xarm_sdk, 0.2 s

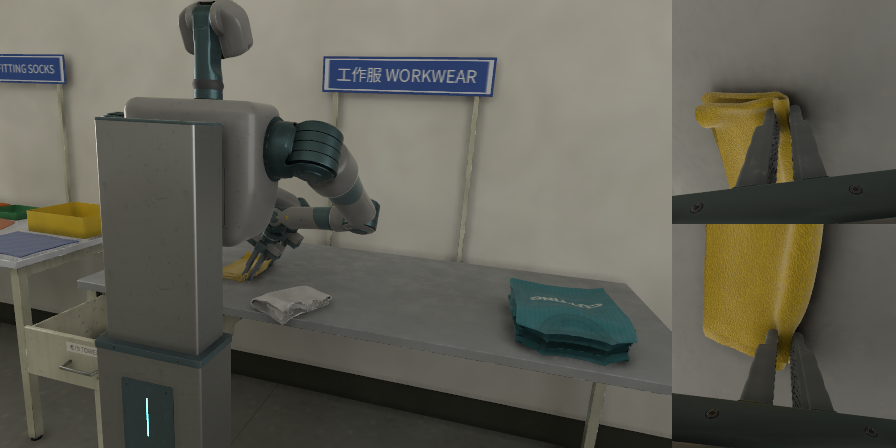R 585 170 821, 2 49 -87, -3 -87 -49, 14. L 757 163 821, 1 49 -87, -3 -87 -49, 13. Base. Camera -850 -551 1375, 94 26 -22, 28 -96 5
right.set_servo_cartesian([584.8, 169.7, 820.5, -150.7, -0.1, -1.9])
right.set_gripper_position(93)
left.set_servo_cartesian([757.0, 163.0, 821.0, -150.6, 0.1, -1.8])
left.set_gripper_position(84)
base.move(0.0, 0.0, 0.0)

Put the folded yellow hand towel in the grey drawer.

right.set_servo_cartesian([584.6, 169.6, 818.6, -150.9, 0.2, -1.7])
right.set_gripper_position(47)
left.set_servo_cartesian([757.2, 163.4, 818.2, -150.9, 0.1, -1.9])
left.set_gripper_position(47)
